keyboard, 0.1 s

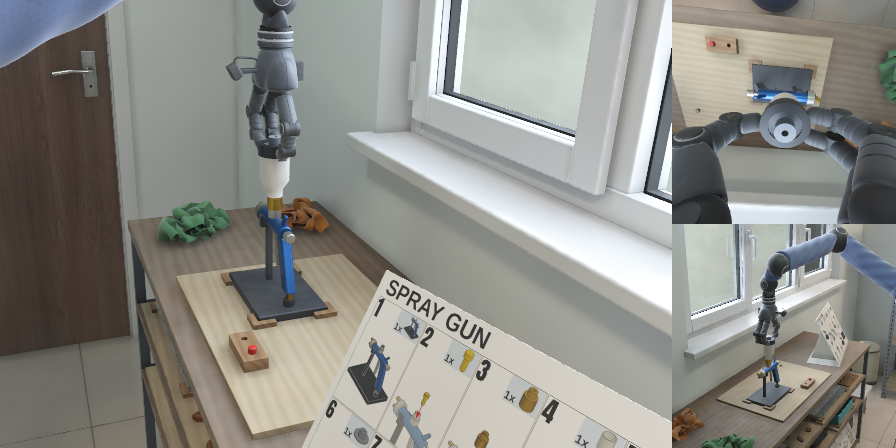R -97 311 1191, 0 100 0, -41 0 91, 50, tips 0 -37 165, 15 36 162, -15 35 162. Camera 603, 1 35 94, 100 -3 0

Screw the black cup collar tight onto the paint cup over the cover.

> f1 e11 x15
